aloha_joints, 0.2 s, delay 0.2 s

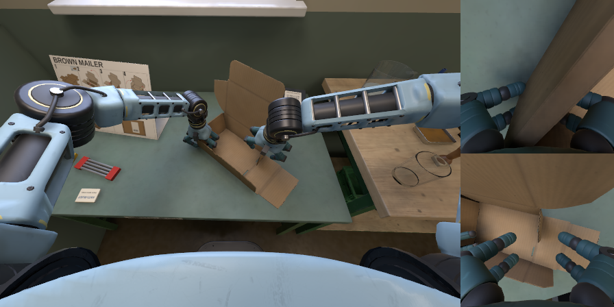R joints 106 40 -116 124 -109 69 28, 440 -116 124, 33 -2 -94, -47 -87 -15, 57, tips 19 -36 118, 19 37 119, -19 36 119, -19 -37 119. L joints 90 19 -121 71 -79 61 -53, 533 115 6, -1 0 -100, -21 -98 0, 28, tips 19 22 109, 19 -22 109, -19 -23 109, -19 20 108. Torso joints 697. Base. Head 0 57. Camera 124 0 583, 54 0 -84, 0 -100 0
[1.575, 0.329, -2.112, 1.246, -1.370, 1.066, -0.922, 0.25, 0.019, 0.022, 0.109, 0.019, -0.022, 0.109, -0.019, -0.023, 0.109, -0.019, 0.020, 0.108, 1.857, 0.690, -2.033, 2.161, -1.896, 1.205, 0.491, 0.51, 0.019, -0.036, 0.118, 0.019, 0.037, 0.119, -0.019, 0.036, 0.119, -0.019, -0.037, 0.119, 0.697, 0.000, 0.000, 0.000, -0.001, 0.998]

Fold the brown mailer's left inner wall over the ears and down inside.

[1.575, 0.296, -2.125, 1.222, -1.380, 1.091, -0.912, 0.00, 0.019, 0.004, 0.099, 0.019, 0.004, 0.091, -0.019, -0.002, 0.099, -0.019, -0.003, 0.095, 1.857, 0.690, -2.033, 2.161, -1.896, 1.205, 0.490, 0.51, 0.019, -0.036, 0.118, 0.019, 0.037, 0.119, -0.019, 0.037, 0.119, -0.019, -0.036, 0.119, 0.697, 0.000, 0.000, 0.000, 0.000, 0.998]
